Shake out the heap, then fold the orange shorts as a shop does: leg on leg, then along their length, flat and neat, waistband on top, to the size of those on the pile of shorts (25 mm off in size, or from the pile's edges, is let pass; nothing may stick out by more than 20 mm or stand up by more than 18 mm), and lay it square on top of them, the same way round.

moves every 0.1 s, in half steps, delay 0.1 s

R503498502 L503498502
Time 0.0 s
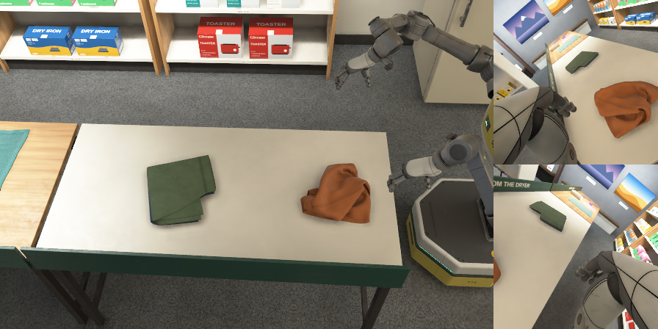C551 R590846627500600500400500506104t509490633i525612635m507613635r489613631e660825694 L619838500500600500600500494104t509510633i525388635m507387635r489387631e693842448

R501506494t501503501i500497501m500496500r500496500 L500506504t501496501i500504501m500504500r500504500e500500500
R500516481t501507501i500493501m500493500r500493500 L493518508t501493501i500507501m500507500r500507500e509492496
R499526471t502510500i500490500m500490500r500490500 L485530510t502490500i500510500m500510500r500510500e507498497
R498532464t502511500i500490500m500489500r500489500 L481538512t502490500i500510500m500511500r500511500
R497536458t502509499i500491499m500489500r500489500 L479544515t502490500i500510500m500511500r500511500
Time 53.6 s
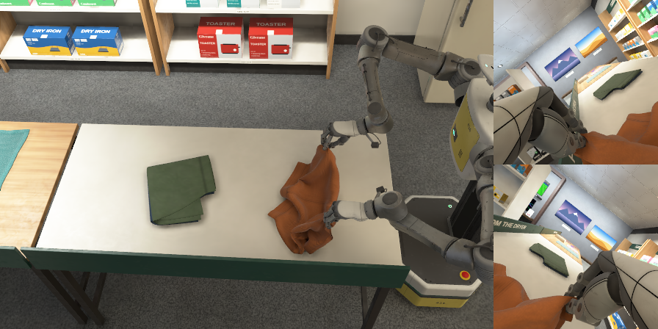C551 R560871570453588503412453505000t517541634i527555636m506554636r489551631e608810650 L554870485453588503588547495000t517457634i526445636m506447636r489448632e659818418

R529524502t506544475 L529522502499500497500t506456474
R537528501499500497500t506544475 L535528500t506456474
R539532501499500497500t506544475 L539534501500500496500t506456474
R542536500500500496500t506544475 L544540501500500496500t506456474
R546540502500502496500t506544475 L544542501500500496500t506456474
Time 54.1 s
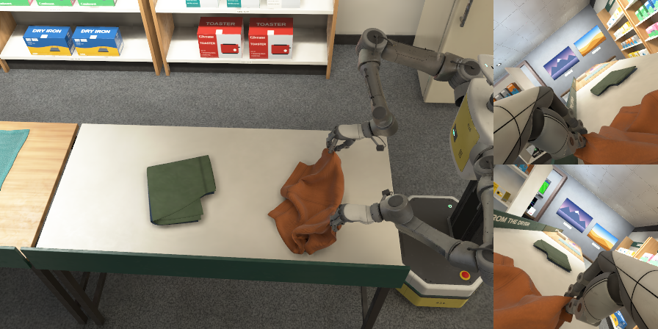C551 R568878570455589503411455505000t517541634i527555636m506554636r489551631e606815648 L563877485455589503589545495000t517457634i526445636m506447636r489448632e663820416

R548542501499500495500t506544475 L546542502499502495500t506456474
R548544501499500495500t506544475 L548544501499502495500t506456474
R548544501500500496500t506544475e491516476 L550544502500500496500t506456474
R549542500500500496500t506544475e491492464 L548544501500500496500t506456474
R547540500500500496500t506544475e493482458 L547542500500500496500t506456474
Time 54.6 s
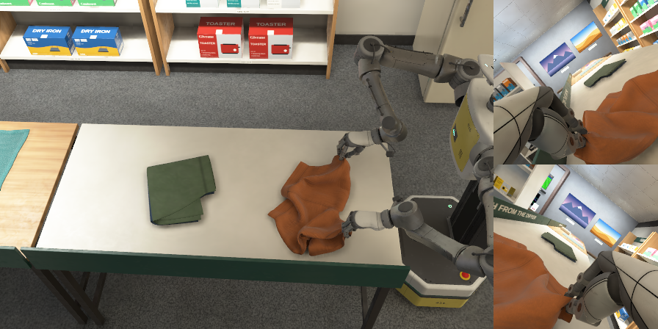C551 R580890570459591502409459506000t517541634i527555636m506554636r489551631e604819643 L574889485459591503591542494000t517457634i526445636m506447636r489448632e667822415

R544538501499500495500t506544475e495490457 L544540501500500496500t506456474
R538534502500502496500t506544475e494494464 L539536501499500495500t506456474
R536530503500502496500t506544475e495490462 L534530502t506456474
R532526501500500496500t506544475e497486458 L531526503499500497500t506456474
R523516500t506544475e499490471 L522518502499500497500t506456474
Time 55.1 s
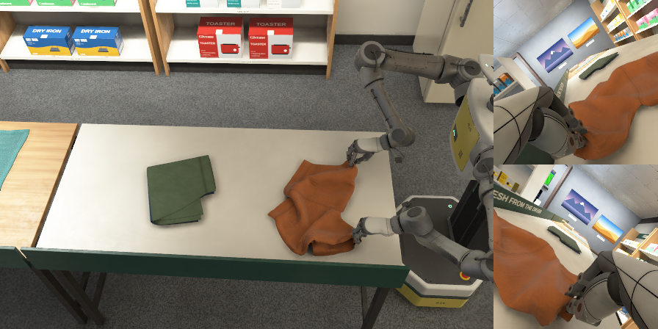C551 R589899570462592502408462506000t517541634i527555636m506554636r489551631e603817634 L584899485462592502592538494000t517457634i526445636m506447636r489448632e668824414

R512506500t506544475e499494486 Lt506456474
Rt506544475 Lt506456474
Rt506544475 Lt506456474
Rt506544475 Lt506456474
R502498501t506544475 Lt506456474
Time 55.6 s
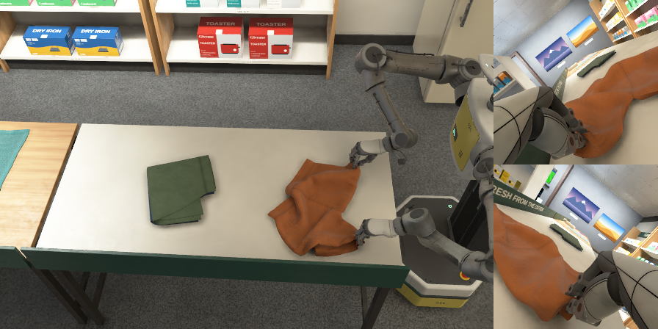C551 R592901570463593502407463506000t517541634i527555636m506554636r489551631e603815630 L586901485463593502593537494000t517457634i526445636m506447636r489448632e668825414

Rt506544475 Lt506456474
R502500501t506544475 Lt506456474
Rt506544475 Lt506456474
Rt506544475 Lt506456474
Rt506544475 L503498502t506456474
R502498501t506544475 Lt506456474
Rt506543476i491473486m499485491r500501500 Lt506458476i492527486m499515491
Rt503528486i495487493m500496495r500509501 Lt503473487i496514494m500504496r499492501
Rt499500498i499509500m500514500r500522501 Lt498502498i499492499m500488498r500482501
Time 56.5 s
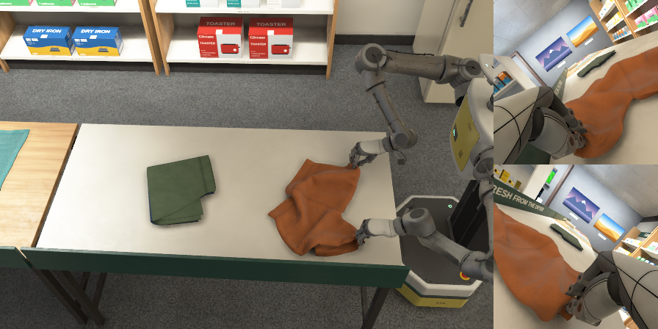C551 R592901570463593502407463506000t517542634i526556636m506555636r489553631e603815630 L587901485463593502593537494000t517457634i526444636m506446636r489447632e668825414

Rt497481500i500521500m501528501r500526501 Lt496522501i499476500m501475500r500472500
Rt496475501i499522499m500524499r500518499 Lt496525500i498475499m500476500r500477500
Rt496476501i499520498m500516499r500511499 Lt496523500i498479498m500482500r500488499
Rt499491500i499509499m500504499 Lt499508499i499493499m500493499r500496499
Rt500499500i500502500 Lt500501500i500499500m500498500
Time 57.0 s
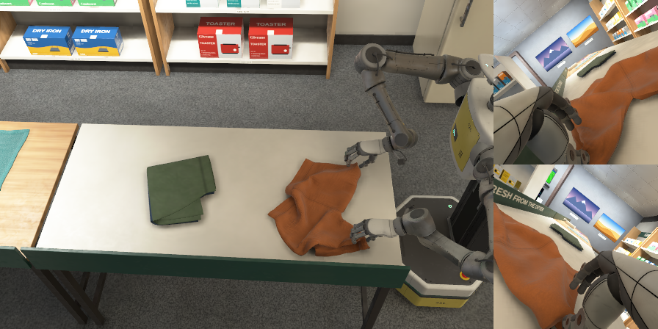C551 R592901570463593502407463506048t513518634i525582635m507582635r489580631e603815630 L587901485463593502593537494046t513481633i524418634m507419635r489420632e668825414

Rm500499500
Ri500498500
Rt500501500 Li500501500m500501500
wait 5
R501486503 L496480502500502500500
R498472503499502497500 L491460504501504498500
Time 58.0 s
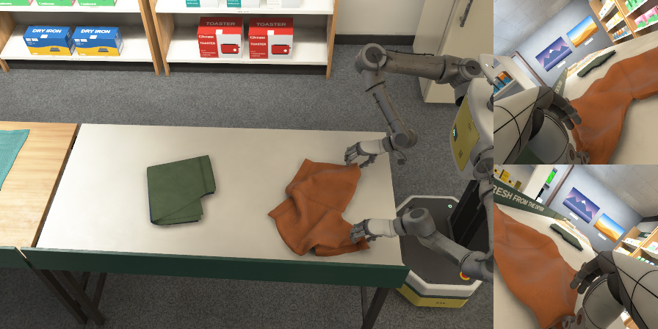C551 R592901570463593502407463506044t514520634i525580635m507581635r489581631e603815630 L587901485463593502593537494044t514480634i525419635m507419635r489419631e668825414

R498462503499504495500 L485444505499504497500
R497458505499504495500 L482440506500504496500
R493454503499502495500 L479438508499504495500
R491454504500504493500 L476438509499504495500
R488456504500504493500 L472448511499506495500
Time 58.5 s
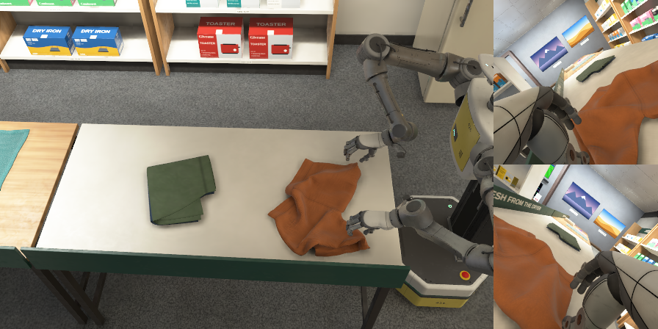C551 R590890570468595503406468509044t514521634i525580635m507581635r489581631e606805636 L581886486468595504594533490044t514480634i525419635m507419635r489419631e671817415

R487458506500504493500 L468460511499508497500
R484464507498504492500 L462474512498510496500
R482470506498506492500 L458484515496514495500
R480480506498508492500 L453488520497516493500e458500512
R477486507498512492500 L449488523499516495500
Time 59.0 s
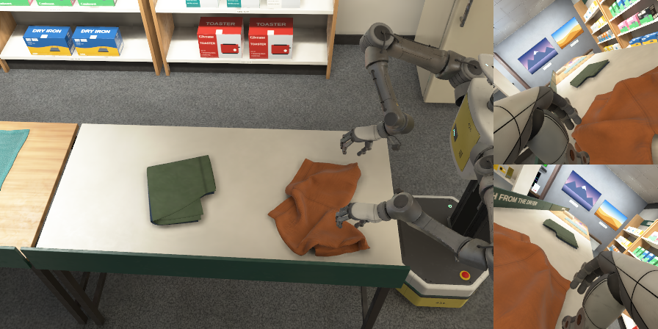C551 R585882571475597503404475514044t514521634i525580635m507581635r489581631e609800642 L570880490473596505594527479044t514480634i525419635m507419635r489419631e664816417

R474490508496514491500 L445486525498516496500
R470490507495514492500 L441488527496516495500
R467490508495514492500 L437488530497516493500
R463492510498516492500 L434490532497516493500
R460492511498516492500 L432490536498518496500
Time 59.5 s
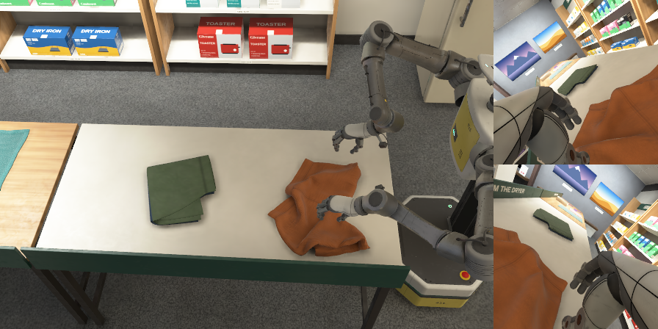C551 R578880573483598503405482526044t514521634i525580635m507581635r489581631e609800644 L556878496479598507592522466044t514480634i525419635m507419635r489419631e653816421

R457494509495514492500 L430492537498516496500
R454494510495514492500 L429492539496516495500e426488549
R453494511498514492500 L427492540496516495500
R453494511497514493500 L427492540498514496500
R453496511497512493500 L428496538498514496500
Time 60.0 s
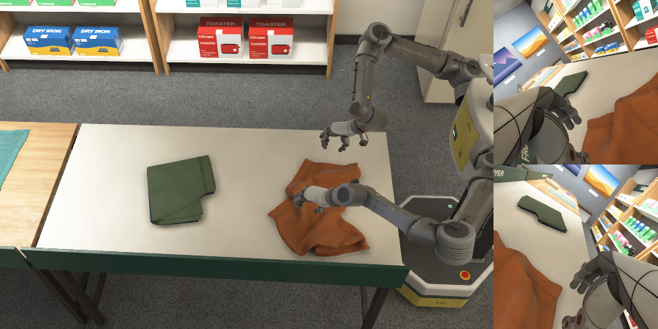C551 R566879575491600503408491539044t514521634i525580635m507581635r489581631e609802645 L537876505486599507586516452044t514480634i525419635m507419635r489419631e634814432

R453496511497512493500 L429496539498514496500
R456496511497512493500 L429494539498512496500
R459496510496510495500 L436496536498510496500
R462496509498510496500 L440496534497510498500
R464496509498508496500 L445496532497510498500e450512568
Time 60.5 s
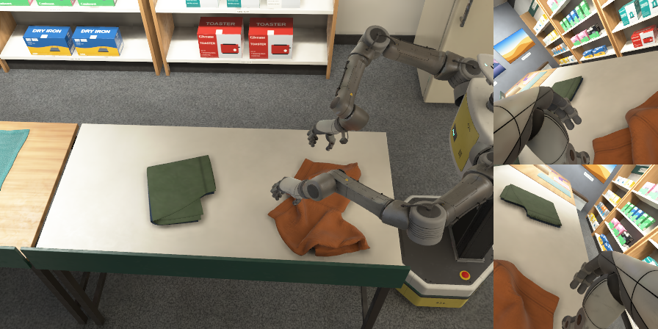C551 R553878577498600501413498550044t514521634i525580635m507581635r489581631e607806643 L516876515492599507580510441044t514480634i525419635m507419635r489419631e615814451

R470498507499508497500 L455496529497508498500
R482498506498504499500 L475496518
L493498508
L503496499
L504496500
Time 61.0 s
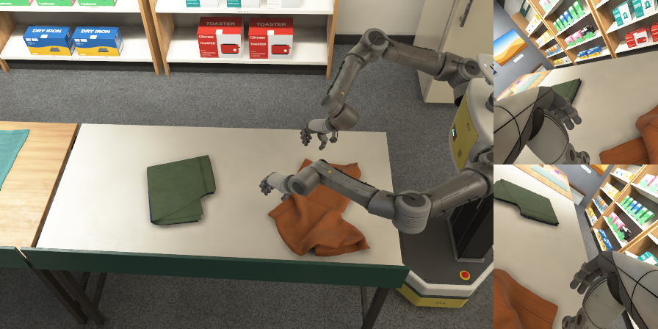C551 R548878578500600500415500552044t514521634i525580635m507581635r489581631e607807642 L510876519494600506578509438044t514480634i525419635m507419635r489419631e610815458

hold
hold
L502500504
R502500504
hold
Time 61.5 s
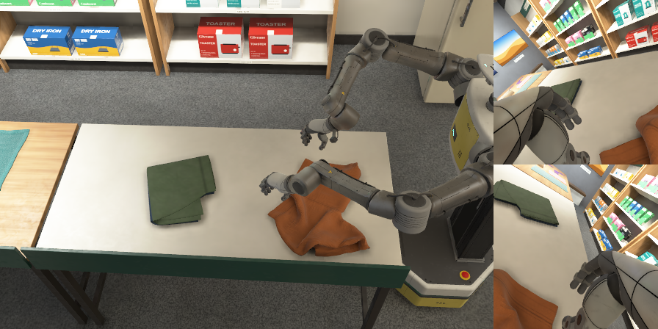C551 R548878578500600500415500552044t514521634i525580635m507581635r489581631e607807642 L510876519493600506578509438044t514480634i525419635m507419635r489419631e610815458

hold
hold
R501510503500498500500t500503500i500497500m500497500r500497500 L502512501498504499500t500497500i500503500m500503500r500503500
R498522503500496500500t500505500i500498500m500499500 L501526498498508499500t500495500i500502500m500502500
R494536506500494500500t501518497i499491499m500495499 L501538498498510496500t501482497i499509499m500505499
R492540505500494500500t500501500i500499500m500498500 L499542497496512495500t500499500i500501500m500501500
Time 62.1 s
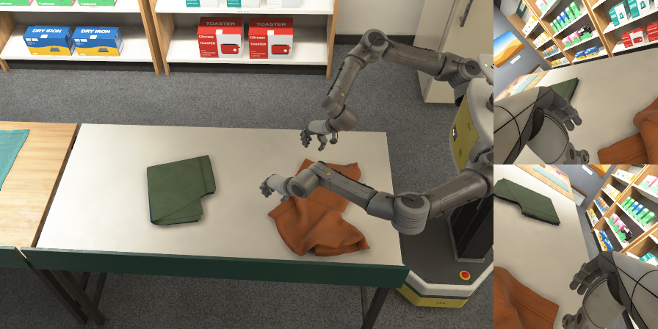C551 R548882578500600500414500551039t514524634i525578635m507579635r489578631e606809642 L510880518494600505576508435039t514476634i525422635m507421635r489421631e609817459

R494546506500492500500t500508498i500495499m500496499 L501550498494514494500t500493498i500505499m500503499
R496548507499492502500t499492502i500504501m500501501 L500552500495514497500t499508502i500497501m500499501
R499552506499492502500 L502556501495514497500t499505501
R501552503500494500500 L502556501495512497500i500497501e479538531
R502552501500496500500i500501500 L503556499497508498500
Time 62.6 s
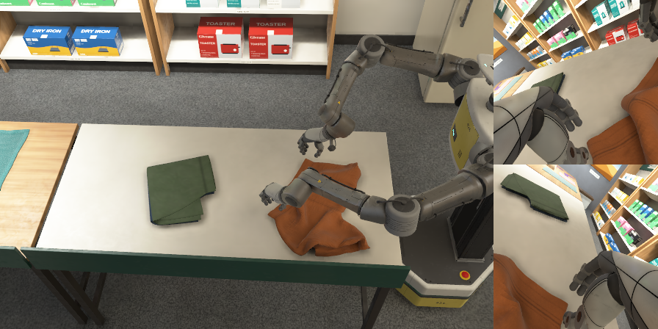C551 R546896579500600500410500544037t514525634i524578636m507578635r489578631e605817643 L509896517499600501567501426036t514475634i524423636m507423636r489422631e605828464

R502550501 L502552501
R503546502 L504550500
R503542502 L503546502500500500500
R503536502 L503540502
R502532501 L503530502
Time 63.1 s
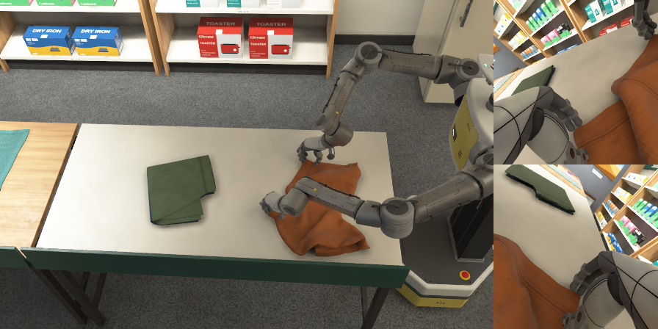C551 R546907579500600500410500544038t514524635i524578635m507578636r489578631e604823642 L509908517500600501566500425037t514476634i525423636m507423636r489422631e604835465

R502518501 L503516502
hold
hold
hold
hold
hold
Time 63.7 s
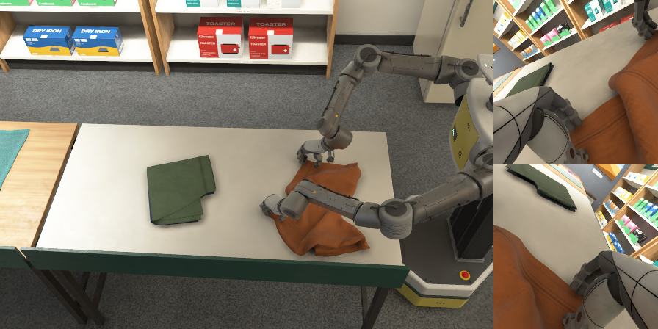C551 R546911579500600500410500544038t514524635i524578635m507578636r489578631e603826641 L509911517500600501566501425037t514476634i525423636m507423636r489422631e603837466

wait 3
R503502502 L504500500
L504502500
R502502501 L503504502
R502502501 L503504502
L503506502
R502502501 Lm500499500
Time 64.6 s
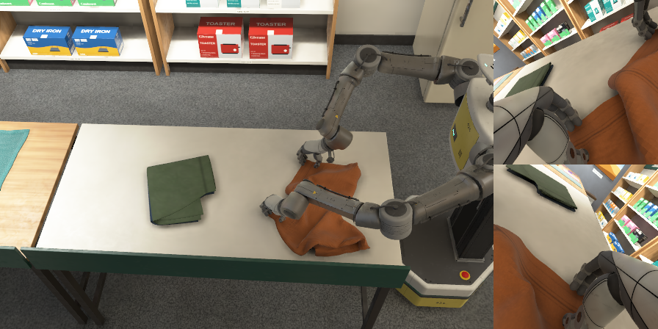C551 R546912579500600500410500544038t514524635i524578635m507578636r489578631e603826641 L509912517500600501566501425037t514476634i525423636m507423635r489422631e603838466

R502504501r500501500
Lm500499500
R501502503 Li501499500
hold
R502504501t500499499 L503506502
Ri501500500 Li500498500m500499500
hold
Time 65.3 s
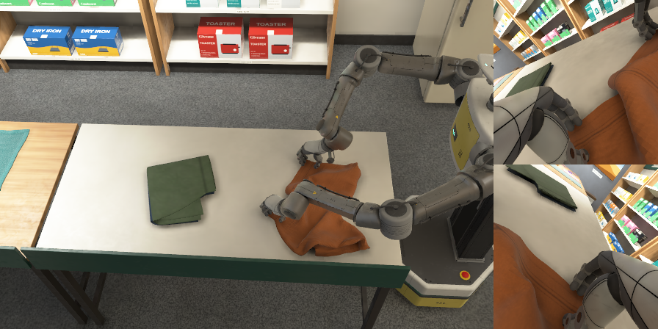C551 R546912579500600500410500544038t514524634i524578635m507578635r489578631e603826641 L509912517499600501566501425037t514476634i525423635m507423635r489422631e603838466

Rr500502500 Lm500498501
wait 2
Rt500500501
Rt500502501i500497500m500497500r500498501 Lt501496500i500502500m500502500r500503500
Rt501504500i500496500m500495500r500496500 Lt501495500i500504500m500504500r500505500
Rt501505500i500496500r500496500
R501504503t501505500i500496500m500495500r500495500 Lt501496500i500504500m500504500r500505500
Ri500496500m500496500r500496500 Lt501496500i500504500m500504500r500505500
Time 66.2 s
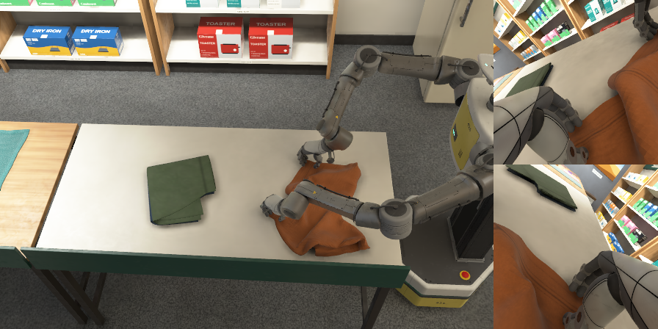C551 R546912579500600500410500544032t515526634i525574635m507574635r489575631e603827641 L509912518499600501566501425031t515473634i525425635m507426635r489426631e603838466

Rt501504500i500496500m500496500r500496500 Lt501496500r500505500
Rt501505500i500495500m500496500r500495500 Lt501495500i500504500m500504500r500505500
Rt501506500i500495500m500496500 L503506499t501495500i500504500m500504500r500505500
Ri500495500m500496500r500495500 Lt501495500r500505500
Rt501506500i500495500m500496500r500495500 Lt501495500i500504501m500504501r500505500
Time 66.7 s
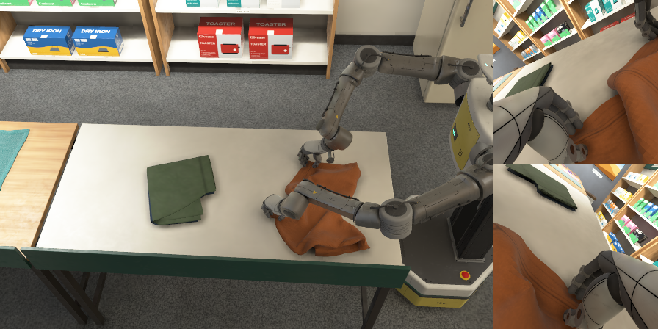C551 R546912579500600500410500544021t515531635i525568635m507568635r489568631e603827641 L509912518500600501566501425021t515468634i525431635m507432635r489434631e603838467

Rt501507500i500495500m500495500r500495500 Lt501495500i500504501m500504501r500505500
Ri500494500r500495500 Lt501494500i500505500m500504500r500505500
Rt501508499i500494500m500495500r500495500 Lt501494500i500507500m500506500r500505500
Rt501508499i499493499m500495500r500495500 Lt501494500i500507500m500506500r500505500
Rt501508499i499493499m500495500r500495500 L504506498t501493500i500507500r500505500
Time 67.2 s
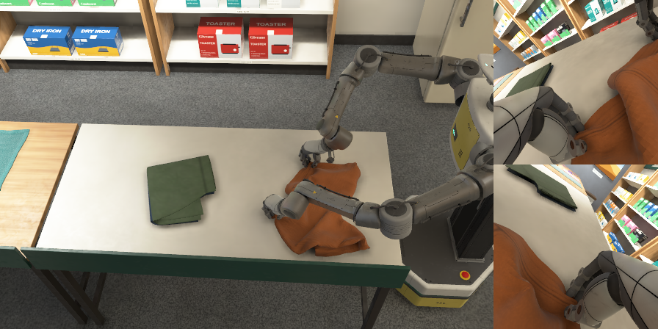C551 R546912579500600500410500544011t516535635i525562636m507563635r489561631e603827641 L509912518499600501566501425011t516463635i525436636m507436635r489441631e603838467

R502504501t501503499i500493499m500494499r500495500 Lt501497499i500508499m500507499r500505500
Ri500494500m500494500r500495500 Li500509499m500502499r500505500
Ri500493499m499494500r500495500 L503506499i500509498
Rm499497500 Lt503477493i497511495m499506497r500501500
Rt503522493i497490496m499495497 Lt505461484i495518491m499511495
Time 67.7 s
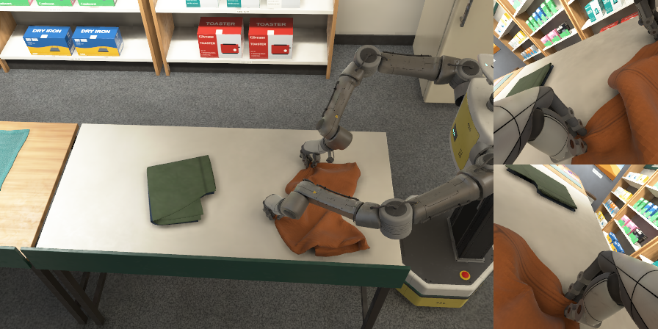C551 R546912579500600500410500544005t516535635i526555636m507557636r489554632e603826641 L509912518499600501566501425007t516464635i526444636m507439636r489448632e603838467

Rt505539483i495482491m499491494 Lt507449473i493524486m499515493
Rt507550473i493476487m499487492 Lt507453473
Rt507549474 Lt507455473
Rt507547474i494474486 L504506500t507455474m499514493
R502506504t507546474 Lt507455474
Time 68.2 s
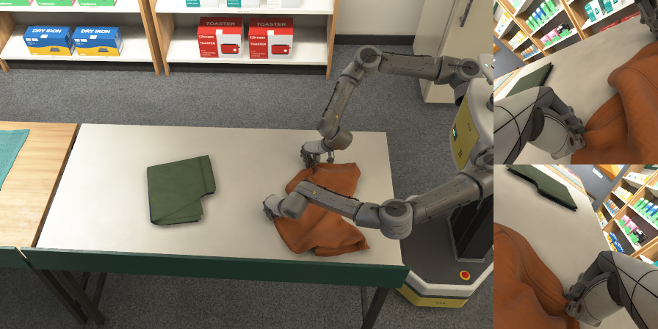C551 R546912579500600500410500544000t517539635i525554636m503555634r489551631e603827641 L509912517500600501566501425000t517458635i526443636m507440635r489448632e603838466

Rt507546474m503488494 Lt507455474i493527486
R501504503t507546474 Lt507455474
Rt507546474 Lt507455474
Rt507546474m498486493 Lt507455474
Rt507547474 Lt507455474
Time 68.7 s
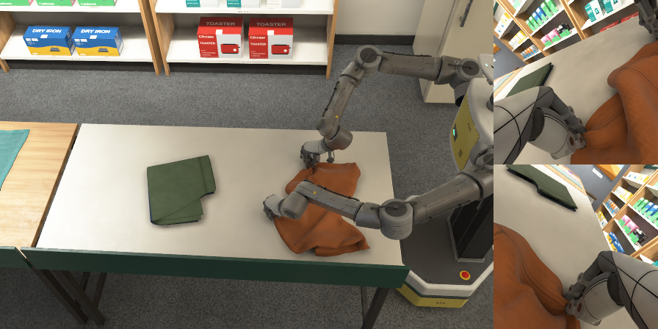C551 R546912579500600500410500544000t517540635i526554636m509555635r489551631e603827641 L509912517499600501566501425000t517458634i526443636m507440635r489448632e603838466

R502506504t507547474 Lt507455474
Rt507546474 Lt507455474
Rt507546473 Lt507455474
Rt507546473i492473485 Lt507455474
Rt507546473 Lt507455474
Rt507546473 Lt507455474
Rt507546473 Lt507455474
Rt507546473 Lt507455474
Rt507546473 Lt507455474
Rt507546473 Lt507455474
Rt507546473 Lt507455474
R500496504t507546473 L504498500498498499500t507455474
R499482506500498500500t507546473 L507482500498496499500t507455474
